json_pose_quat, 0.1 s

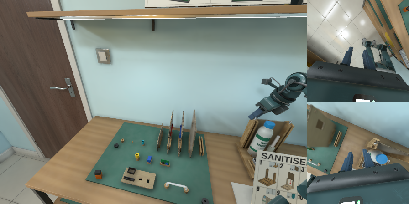R 371 -653 269, 40 -2 -92, -1 -100 2, 30. L 308 350 377, 0 0 -100, 0 -100 0, 31. Base. Head -24 30. Camera 112 -37 622, 79 -35 -50, -41 -91 0
{"right": {"position": [0.371, -0.653, 0.269], "rotation": [0.009, 0.979, -0.005, 0.203], "gripper": 0.030}, "left": {"position": [0.308, 0.350, 0.377], "rotation": [0.002, -1.000, 0.000, 0.000], "gripper": 0.031}, "base": [0.000, 0.000, 0.000], "head": [-0.419, 0.524]}

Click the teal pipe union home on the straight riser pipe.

{"right": {"position": [0.398, -0.607, 0.266], "rotation": [0.001, 0.980, 0.031, 0.198]}, "left": {"position": [0.308, 0.350, 0.376]}, "head": [-0.417, 0.527]}
